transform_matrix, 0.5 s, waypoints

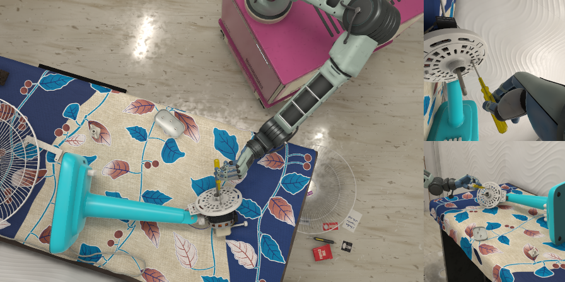R 759 440 145, 91 -34 -22, 40 77 49, 5, tips 20 37 103, 14 59 108, 3 51 106, -11 44 101, -15 28 70. Camera 784 449 1352, -4 -9 -100, -88 47 0
matrix: -0.004 0.405 0.914 0.759 0.538 0.772 -0.339 0.440 -0.843 0.490 -0.221 0.145; gripper: 0.005; thumb: 0.020 0.037 0.103; index: 0.014 0.059 0.108; middle: 0.003 0.051 0.106; ring: -0.011 0.044 0.101; little: -0.015 0.028 0.070

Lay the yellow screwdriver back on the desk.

matrix: 0.030 0.356 0.934 0.758 0.519 0.793 -0.319 0.437 -0.854 0.495 -0.161 0.147; gripper: 0.000; thumb: 0.016 0.060 0.090; index: 0.016 0.046 0.106; middle: 0.004 0.039 0.100; ring: -0.010 0.043 0.100
